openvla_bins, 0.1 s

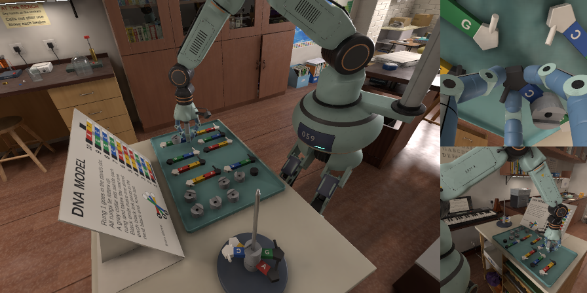R -128 -41 858, 0 81 58, -80 36 -49, 18, tips 0 -16 146, 16 11 147, -14 8 146. Base. Camera 520, -5 -80 -60

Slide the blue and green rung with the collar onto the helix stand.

128 128 127 128 128 128 6 128 128 128 127 128 127 129 128 128 128 128 128
